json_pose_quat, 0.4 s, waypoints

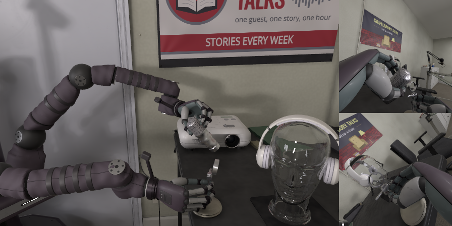R 812 398 795, 41 91 -9, 91 -41 0, 4, tips 15 31 139, 21 50 140, 3 51 140, -13 49 136, -27 48 121. L 704 494 920, 70 -60 -39, -67 -35 -65, 37, tips 16 -12 139, 24 -65 140, 7 -64 140, -9 -37 58, -23 -36 52. Camera 1160 -157 1237, -63 71 -32, 75 66 -2
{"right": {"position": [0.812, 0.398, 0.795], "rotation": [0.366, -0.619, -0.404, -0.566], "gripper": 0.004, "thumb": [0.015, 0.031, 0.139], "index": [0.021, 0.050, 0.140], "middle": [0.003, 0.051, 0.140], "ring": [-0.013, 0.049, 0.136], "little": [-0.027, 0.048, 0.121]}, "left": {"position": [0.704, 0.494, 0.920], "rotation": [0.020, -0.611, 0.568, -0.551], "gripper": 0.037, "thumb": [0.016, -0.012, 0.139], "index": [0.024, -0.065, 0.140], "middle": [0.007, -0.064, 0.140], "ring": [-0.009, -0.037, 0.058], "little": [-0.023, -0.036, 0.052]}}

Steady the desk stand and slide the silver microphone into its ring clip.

{"right": {"position": [0.812, 0.398, 0.796], "rotation": [0.367, -0.619, -0.403, -0.566], "gripper": 0.000, "thumb": [0.017, 0.053, 0.132], "index": [0.019, 0.038, 0.135], "middle": [0.004, 0.045, 0.138], "ring": [-0.012, 0.046, 0.134]}, "left": {"position": [0.716, 0.428, 0.941], "rotation": [0.034, -0.502, 0.698, -0.510], "gripper": 0.022, "thumb": [0.018, -0.038, 0.134], "index": [0.022, -0.052, 0.136], "middle": [0.006, -0.053, 0.135], "little": [-0.023, -0.035, 0.052]}}
